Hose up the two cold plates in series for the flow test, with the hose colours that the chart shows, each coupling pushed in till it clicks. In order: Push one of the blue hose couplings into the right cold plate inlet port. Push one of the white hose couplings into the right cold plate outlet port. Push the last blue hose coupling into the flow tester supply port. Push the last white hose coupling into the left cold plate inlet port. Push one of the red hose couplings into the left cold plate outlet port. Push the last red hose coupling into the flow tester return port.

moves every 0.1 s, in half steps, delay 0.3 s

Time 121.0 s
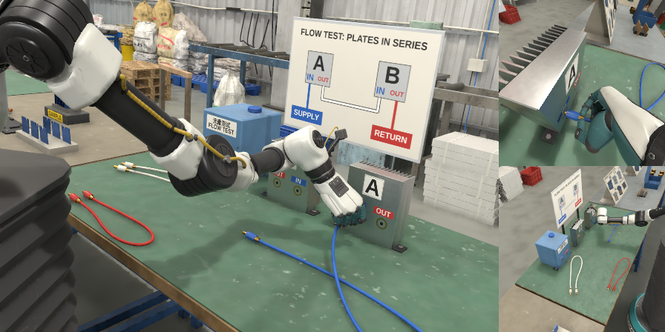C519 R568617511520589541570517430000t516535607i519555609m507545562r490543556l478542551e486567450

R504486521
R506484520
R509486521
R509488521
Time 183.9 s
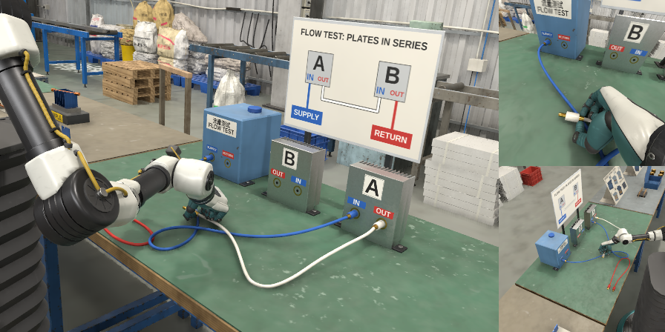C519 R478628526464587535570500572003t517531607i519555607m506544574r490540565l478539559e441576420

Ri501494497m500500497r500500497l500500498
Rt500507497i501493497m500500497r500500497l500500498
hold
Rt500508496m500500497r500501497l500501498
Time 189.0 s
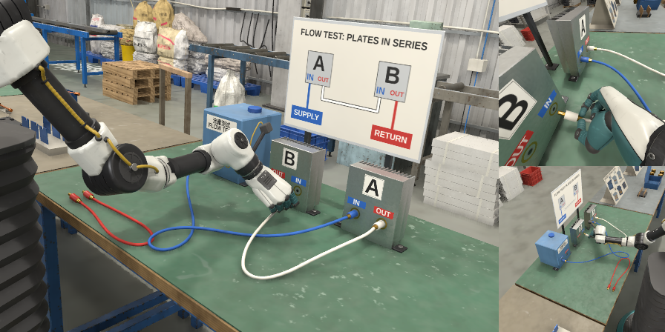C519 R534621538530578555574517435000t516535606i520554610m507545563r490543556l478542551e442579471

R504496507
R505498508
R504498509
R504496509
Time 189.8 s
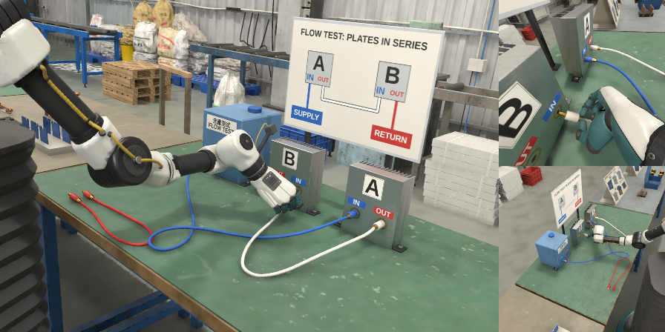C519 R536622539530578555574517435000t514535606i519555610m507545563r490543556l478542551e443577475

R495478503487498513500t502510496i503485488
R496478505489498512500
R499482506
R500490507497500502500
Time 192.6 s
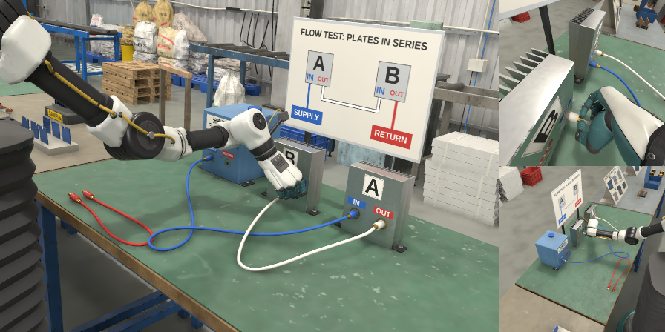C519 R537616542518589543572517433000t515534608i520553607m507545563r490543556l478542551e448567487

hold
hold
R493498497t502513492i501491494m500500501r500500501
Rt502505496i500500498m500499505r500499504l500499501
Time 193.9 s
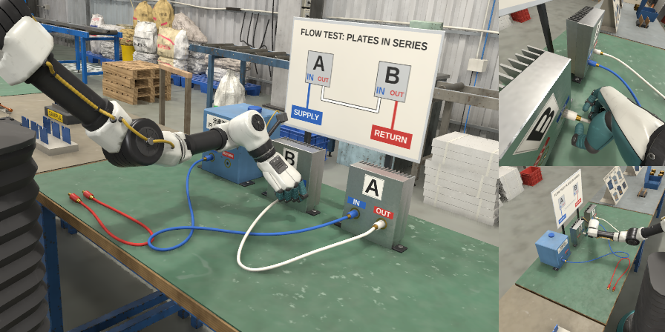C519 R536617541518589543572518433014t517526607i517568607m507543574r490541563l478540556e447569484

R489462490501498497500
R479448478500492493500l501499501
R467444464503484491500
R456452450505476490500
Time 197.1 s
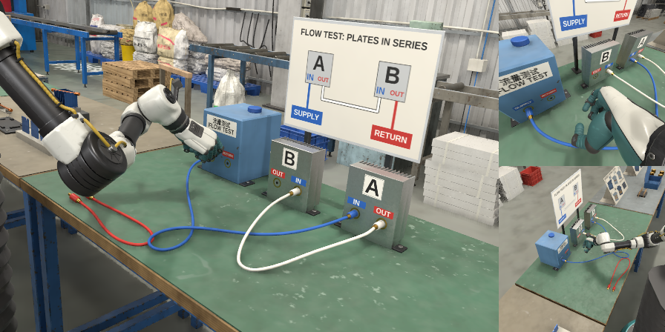C519 R476600565498583556599509492014t517526606i517568608m507543575r490541566l479539560e433573462

hold
hold
R477502491499490498500t499493500i499507500
R456508481501480497500t498486507i498517510
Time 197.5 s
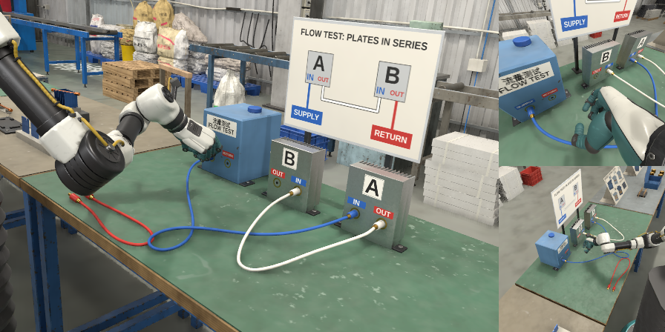C519 R475600565498582556599509492014t517526606i517568608m507543575r490541566l479539560e433573463

R440514470501470497500t498482515i498521518
R431516464501466497500t499483516
R423520462501462497500t501489511
R422520465501462497500t501496504i500501501
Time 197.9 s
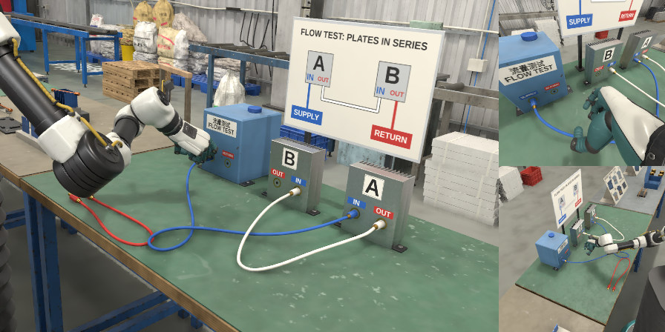C519 R470601563494583556600507501029t516517610i515579614m507543575r490541566l479539560e433572458

R422520465501462497500t500499501
R422520465501462497500t500499500
R423520466501462497500t499499500
R423520466502460499500
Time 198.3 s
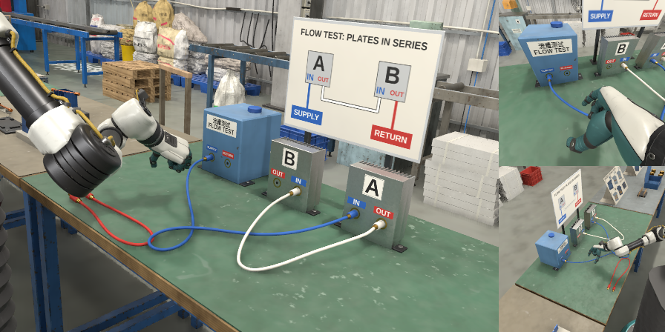C519 R454606555481583553596505527048t516504624i515590626m507543575r490541566l479539560e436565443

R425520465502462499500
R425520465502462499500
R426520467502464499500
R431518471502466499500
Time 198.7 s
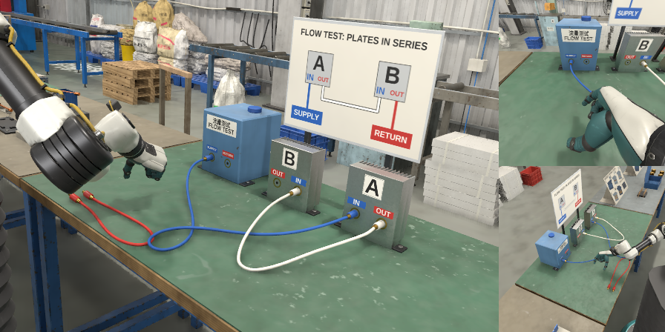C519 R438610547469583547585503552049t515503624i515591625m507543575r490541566l479539560e436559433

R448514479502474499500
R464510488502482499500
R481504496
R493500500500496500500
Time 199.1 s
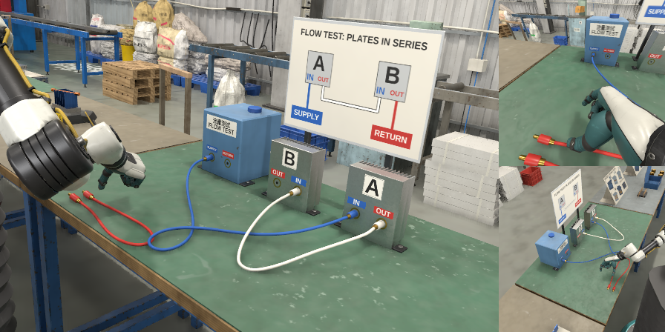C519 R423614540460583539570500571049t515503624i515591625m507543575r490541566l479539560e430559425

hold
hold
R498500504
hold
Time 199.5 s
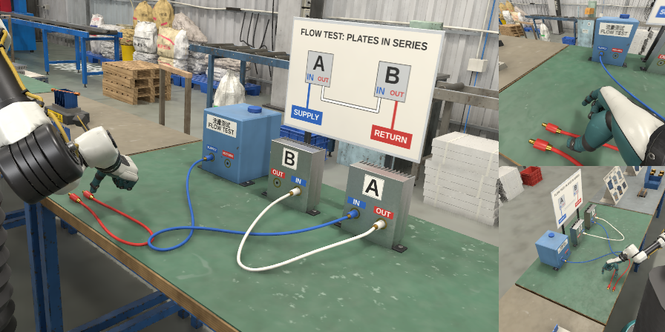C519 R420615538458583537565499576049t515503624i515591625m507543575r490541566l479539560e427560423

hold
hold
hold
hold
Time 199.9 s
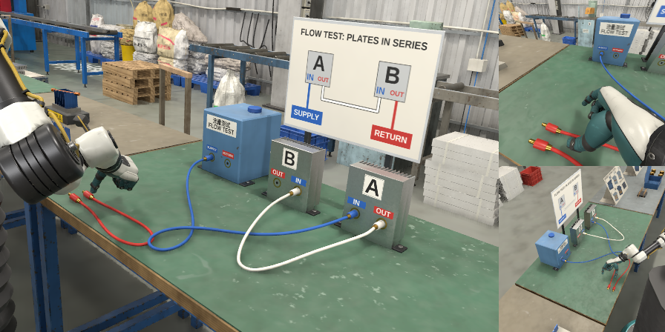C519 R420615538458583537565500576049t515503624i515591625m507543575r490541566l479539560e428560423

R497500507
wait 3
R484512515495502496500
R466524529492504491500
R458528534493502493500
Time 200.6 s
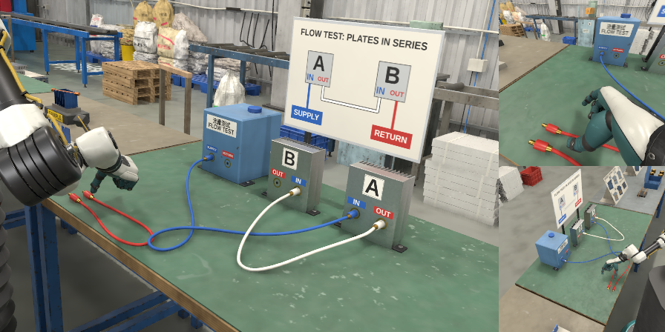C519 R420616539458583537565500576049t515503624i515591625m507543575r490541566l479539560e427561423

R467526526494500494500
R480528518495500496500
R488524510
R485516495
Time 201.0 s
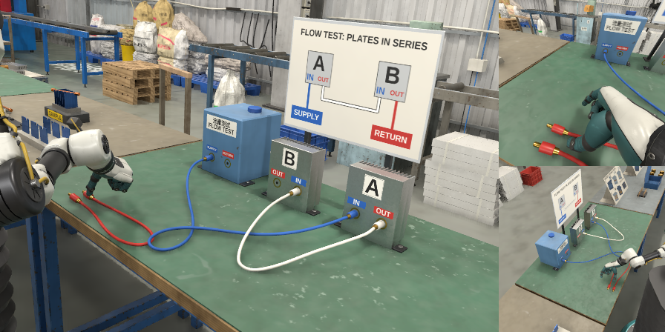C519 R415620543462586535567500574049t515503624i515591625m507543575r490541566l479539560e408577428

R479504483
R474498474
R473496472
R475498476
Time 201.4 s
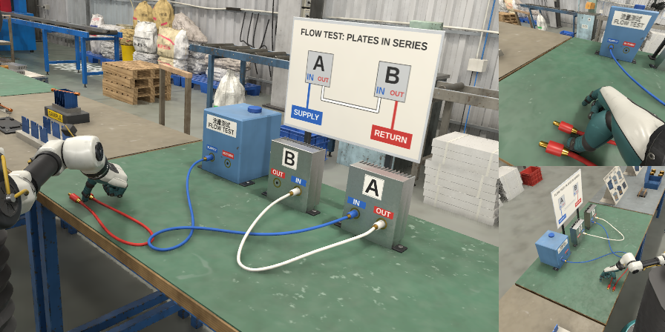C519 R412625544463587533567500575049t515503624i515591625m507543575r490541566l479539560e397583431

R480498480
R488498489
hold
hold
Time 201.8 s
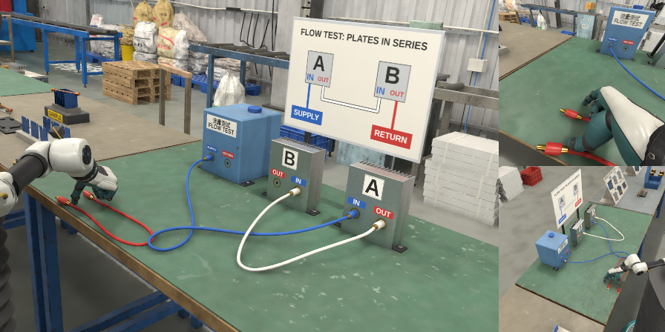C519 R407625539463587533567500574049t515503624i515591625m507543575r490541566l479539560e390582426

hold
hold
R499500506t500504497i500493492
R498504508t501510489i501488483
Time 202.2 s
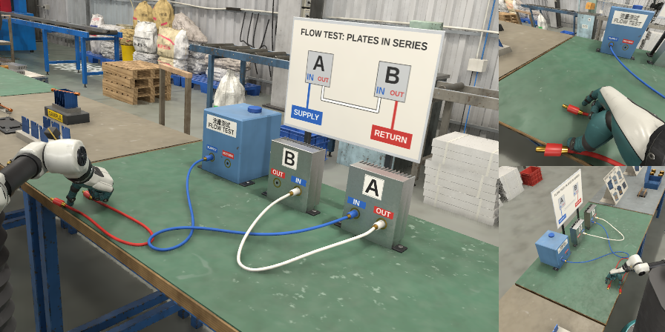C519 R405625537463587533567500574049t515503624i515591625m507543575r490541566l479539560e388581425

R500508512t500512483i501489483
R503508515t500508485i501491489
R504510514t500509491i501490497
R503510512t501510497i501495500
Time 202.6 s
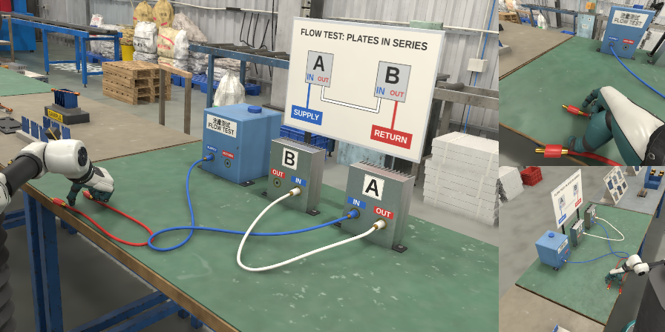C519 R406625538463587533567500574040t516508621i515582618m507543575r490541566l479539560e388582425

R503508512t501507499i501495500
R500508512t500502500i500497500
R500504507
R499502506t500499500i500498500
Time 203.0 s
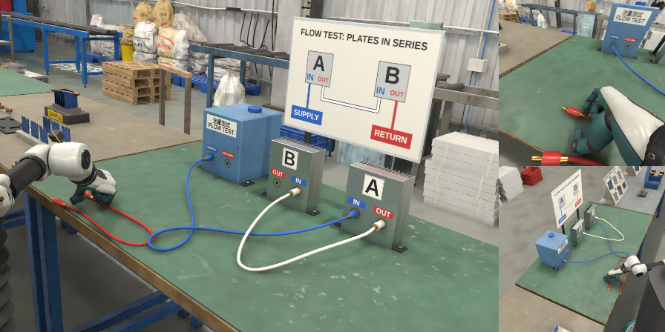C519 R407628540463587533567500574022t516520607i517571608m507543575r490541566l479539560e388583428

R499502503t500502500
R498504501t501504499i501496499m500500499r500500499l500500499
R498504501t501503500i500499500m499500500r499500500l500501500
Rt500504499i500496499m500500499r500500499l500500499
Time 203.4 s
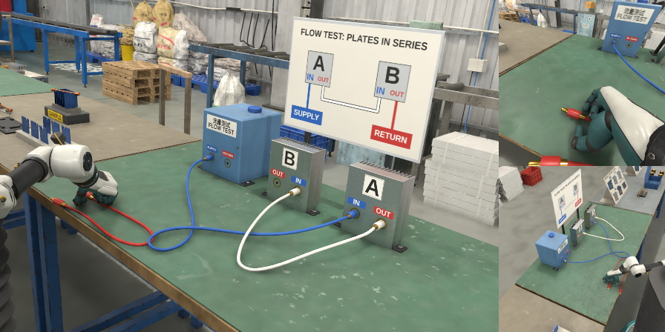C519 R407629541463587533567500574018t516523607i517568608m507543575r490541566l479539560e388584429

Rt500501501i500502501m499500500r500500501l500500501
hold
Rm500500501
Ri499502500
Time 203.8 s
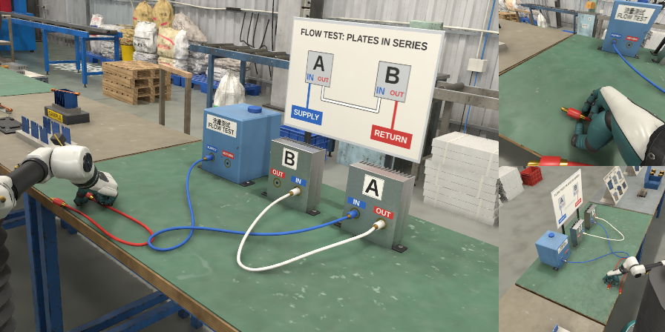C519 R407630541463587533567500574013t518526606i517566607m506543574r490540566l479539559e388584430

Rt500504500i500496500
Ri500495500
Rt500504500
Rt500503500i501495500
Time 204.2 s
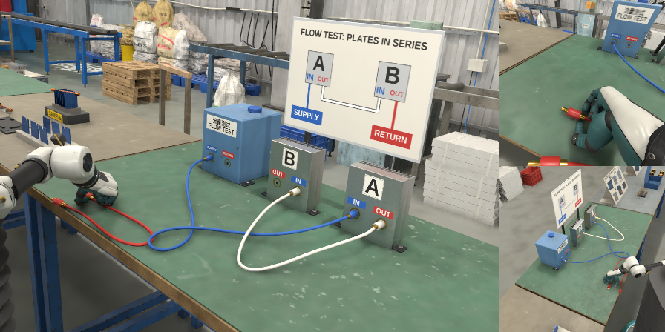C519 R407630542463587533567500574013t518527606i518567608m506543574r490540566l479539560e388584430

Ri501495500
hold
Rt499502500i500495500
Rt499503500i500495500
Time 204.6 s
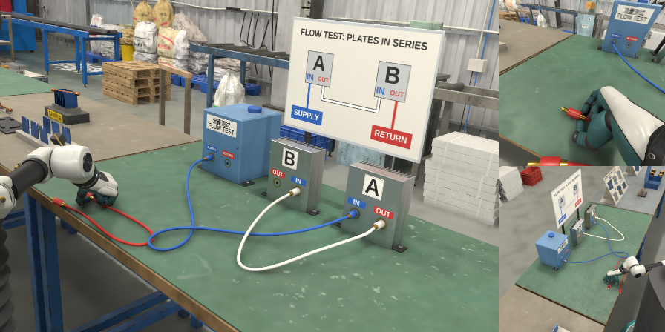C519 R407630542463587533567500574006t518531606i518562608m506543575r490540566l479539560e388584430

Ri500498500
Rt500502499i501497499m500500499r500500499l500500499
Rt500507496i501493496m500500497r500500497l500500498
Rt501511494i502488493l501500497
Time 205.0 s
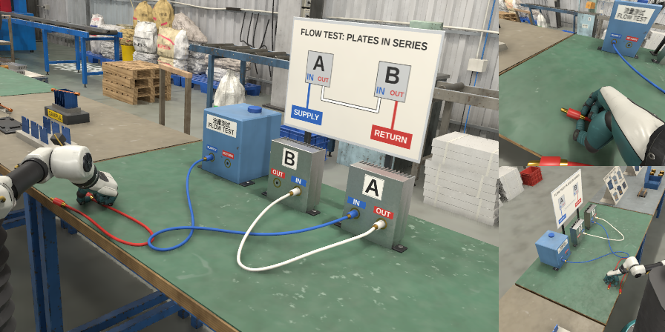C519 R407630542463587533567500574002t518533607i518557608m506543575r490540566l479539560e388584430

Rt501512494m500500497r500500497
Ri502489494m500500497r500500497l501501497
Rt501511495m500500497
Rm500500497r500500497l500500498
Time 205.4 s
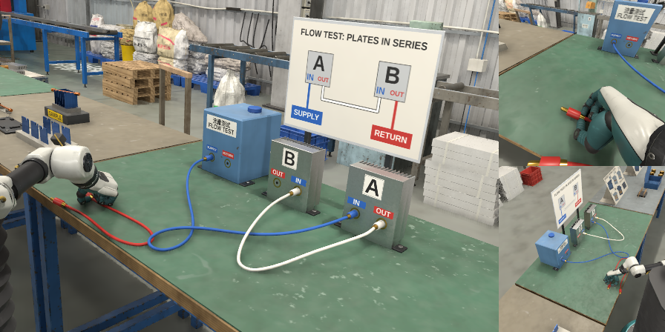C519 R407630542463587533567500574000t518535606i519555607m506543572r490540564l479539558e388584430

Rt501511495m500500497r500500497l500500498
hold
R501484504m500500497r500501497l500501498
R503456508500502500500
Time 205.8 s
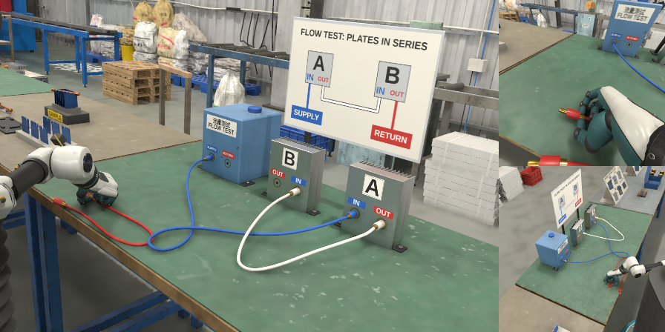C519 R407630541463587533567500574000t518535605i523555607m506543569r490540561l479540555e388584430

R518436524499510503500t500510496i498491495m500500497l500501498
R542434547499522506500t500506498i497494497m500501498r499501498l500501498
R561442565500532507500t500507497i498493496
R570456571500536507500t501509496i500491495m500501499r499501499l500501499
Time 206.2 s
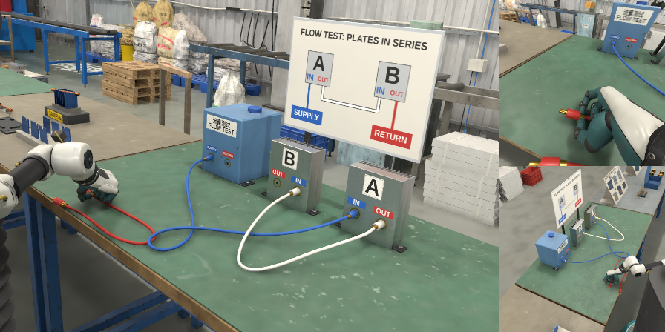C519 R407626542463587533567500574000t518535606i523555608m506543565r491541558l479540553e389584430

R573466565500538507500t501508496i501492495m500501499r500502499
R572472551502540506500t501509496i501491495
R571478535502540503500t501510495i502490494r500501500
R572484522501540502500t502511494i503489493
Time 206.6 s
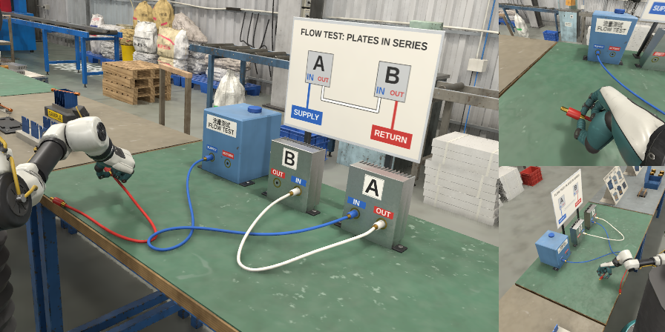C519 R419615553466585540580504559000t517535606i519555608m506544563r490542556l478542551e400587441

R570488509500540500500t501510495i502490494
R570492497500540500500t501511494i502489493
R569496489500540500500t501510495i502490494
R568496484499540498500t501506497i501493496
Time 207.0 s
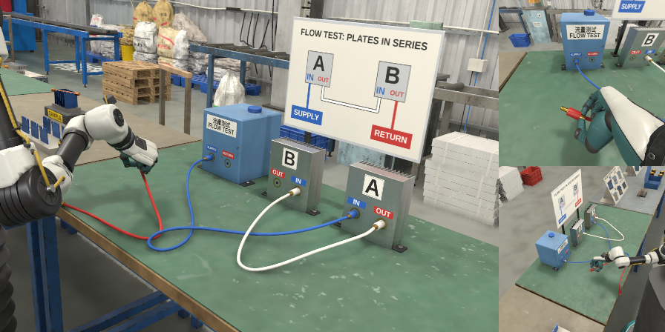C519 R435611562476584549594507534000t517535606i519555608m506545562r490543556l478542551e408587452

R570498483499540498500t501505498i498495497
R570498483500540500500t501506498i498494497
R577500479500540500500t501506498i500494497
R584500472500540500500
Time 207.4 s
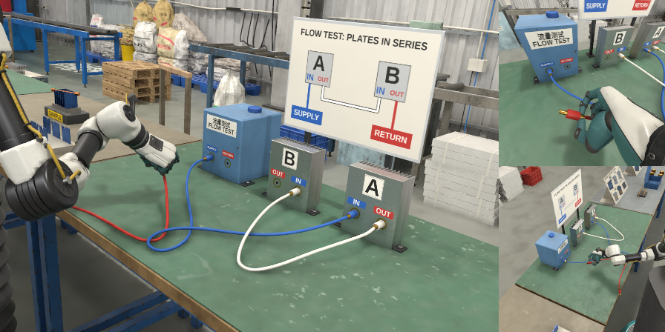C519 R450610560490584554600507507000t517536606i522555608m506545562r490543556l478542551e414585455

R592504462501538502500
R595506455502534503500
R597508447502530503500
R596508445504524502500
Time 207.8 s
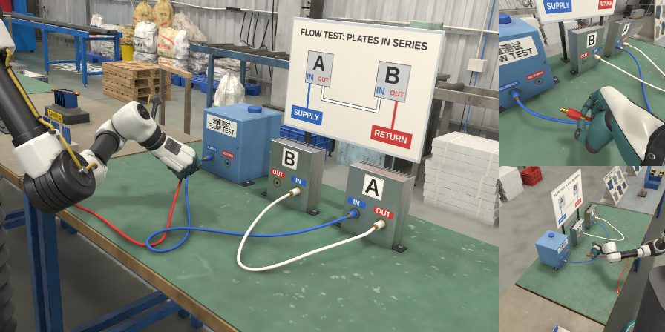C519 R467610555506583555597508478000t517535606i519555608m506545562r490543556l478542551e422581456

R594510446504522502500
R595514452505524504500t502507497i502493496
R591518474508528502500t502508496i502492495
R580524510510532501500t502510496i502491495
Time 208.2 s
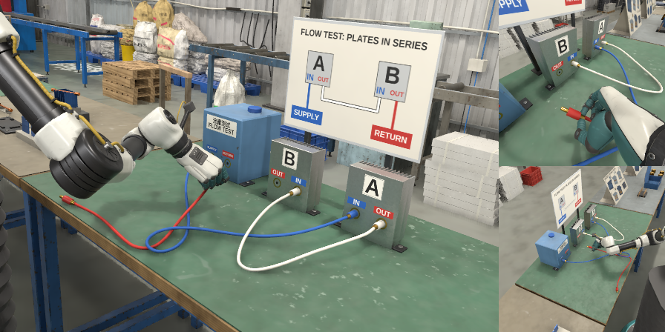C519 R488613545515582555590511458000t517535606i519555608m506545562r490543556l478542551e436568451

R560526537509528499500t501511495i501490494
R543522548506520498500t502512494i501489493
R531512544503512498500i501488493
R525504539502506499500
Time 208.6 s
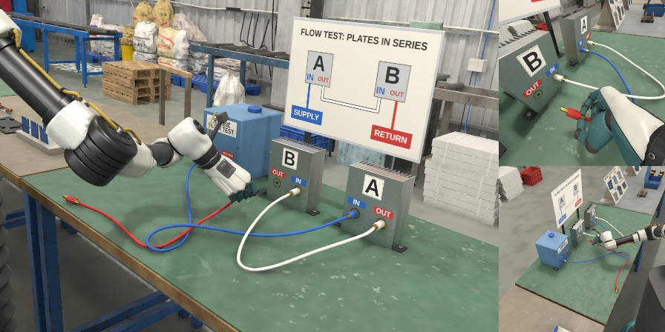C519 R508617539525579556580516442000t517535606i520555608m506545562r490543556l478542551e440566456

R517498527
R506496513500500500500t502508496i502491495
Rt501505498i501494497
R497496499
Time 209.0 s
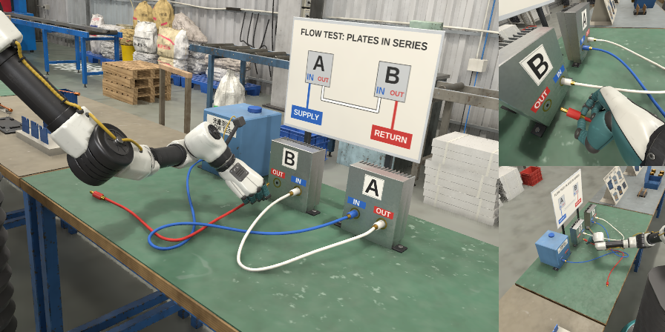C519 R517620548531578555574517435000t517536606i519555608m506545562r490543556l478542551e434572474

hold
hold
hold
hold
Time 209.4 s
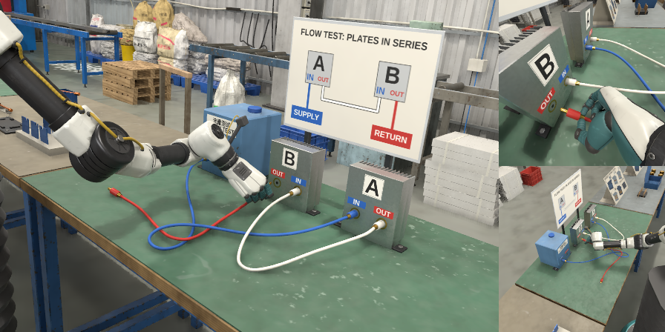C519 R518621550530578555574518435000t517535606i519555608m506545562r490543556l478542551e434572477

R498494497
R498492497
hold
hold
R499496498
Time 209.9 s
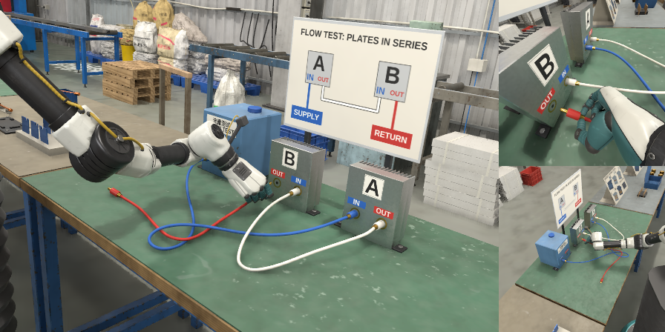C519 R518620550530578555574517435000t517535606i519555608m506545562r490543556l478542551e434572477

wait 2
R504500507
R511504514
R515502519
R513500516
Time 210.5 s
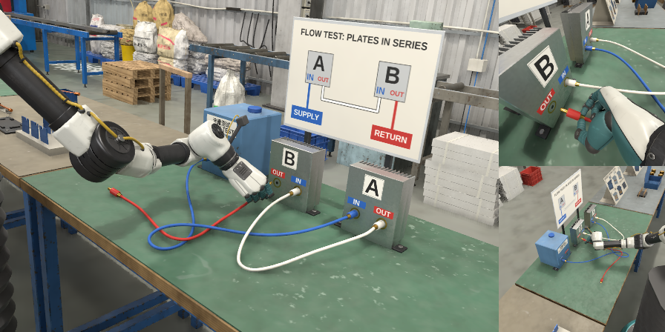C519 R518620549530578555574517435000t517535606i519555608m506545562r490543556l478542551e434572476

R509498511
R507496507
R504496507
R503498505
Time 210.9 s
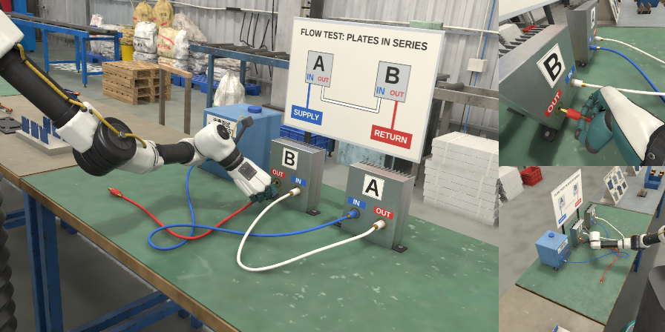C519 R521621553530578555574518435000t517535606i519555608m506545562r490543556l478542551e433572483

R502498503t502507497
Rt502508496i502492495
R498490504495500503500t502509496i502491495
R497484502489498509500t502510495i502490494
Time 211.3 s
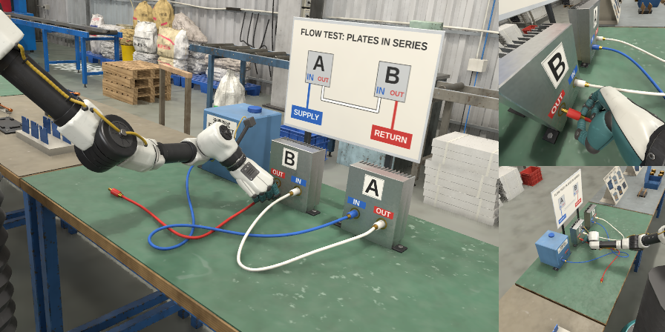C519 R523622554530578555574517435000t516535606i519555608m506545562r490543556l478542551e433571486

R496478501487498513500t502511495i501489494
R496474501484498513500t503512494i502488493
R498474504486498511500t502512494
R498472508488496510500i498487491
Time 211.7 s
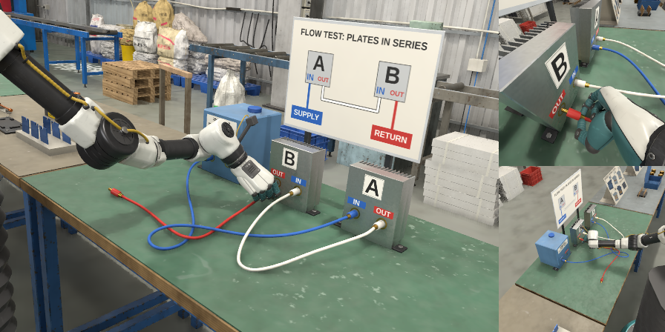C519 R522621554527582551573517434000t516535606i519555608m506545562r490543556l478542551e433570488

R500482507
R503488508
R503490508500500500500
hold
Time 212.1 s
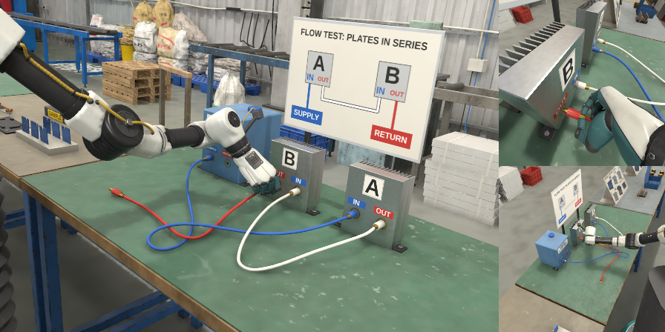C519 R522618553519588543572517433000t517537605i519556609m506545562r490543556l478542551e435567493

hold
hold
hold
hold
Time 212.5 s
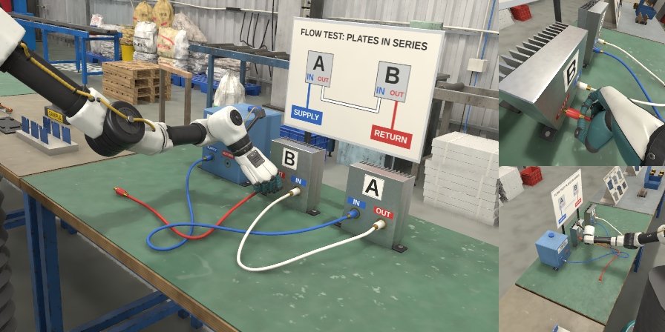C519 R522618554518589542572517433000t517537605i520556609m506545562r490543556l478542551e435565495

R500488507
R502488511
R503484515
R504482517
R506484517
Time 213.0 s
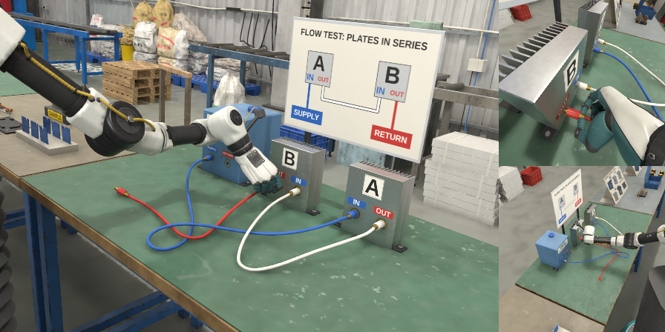C519 R522618554518589542572517433000t517537605i520556610m506545562r490543556l478542551e435565496

R508488519
R508490519
R506490520
R504486521
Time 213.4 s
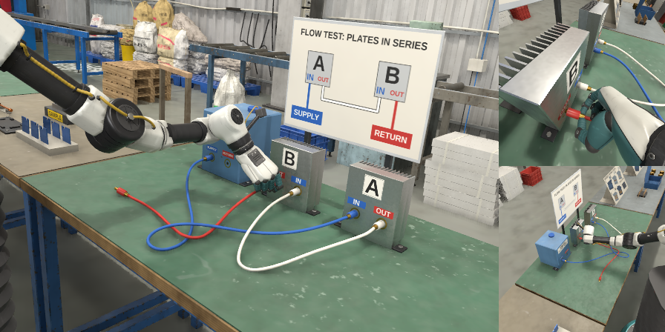C519 R523618555518589542572517432000t516537605i519556610m506545562r490543556l478542551e435564498

R504484524
R505482523
R505482518
R506480517
